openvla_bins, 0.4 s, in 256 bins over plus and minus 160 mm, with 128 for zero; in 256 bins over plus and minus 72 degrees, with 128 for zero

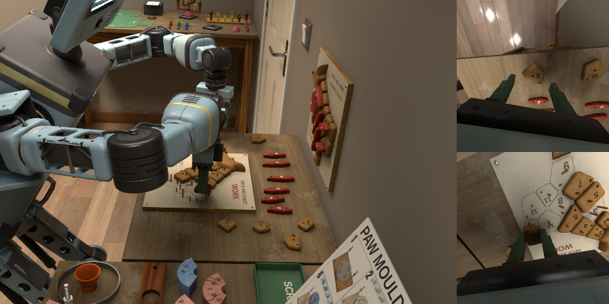R -64 82 1176, -6 88 47, 6 -47 88, 29. L -48 -100 1522, -6 88 47, 96 18 -21, 69. Camera 695, 6 -88 -47

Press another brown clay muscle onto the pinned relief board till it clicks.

128 135 131 129 128 128 0 126 152 140 128 128 128 161
